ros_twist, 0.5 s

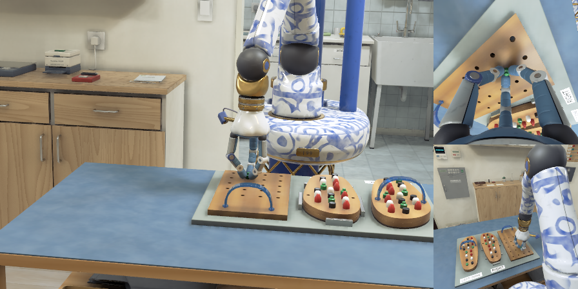R 449 -99 841, 1 0 -100, -38 93 0, 9, tips 0 -12 147, 12 7 147, -10 5 147. Base. Camera 1938 19 1269, -96 -13 -24, -14 99 3

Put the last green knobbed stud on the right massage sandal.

twist: {linear: {x: -0.007, y: 0.098, z: 0.083}, angular: {x: 0.00, y: -0.01, z: 0.05}}
gripper: {position: 0.000}
thumb: {thumb_x: 0.000, thumb_y: -0.004, thumb_z: 0.001}
index: {index_x: 0.006, index_y: 0.004, index_z: 0.004}
middle: {middle_x: -0.001, middle_y: 0.003, middle_z: 0.000}
cmd_vel: {linear: {x: 0.000, y: 0.000}, angular: {z: 0.000}}
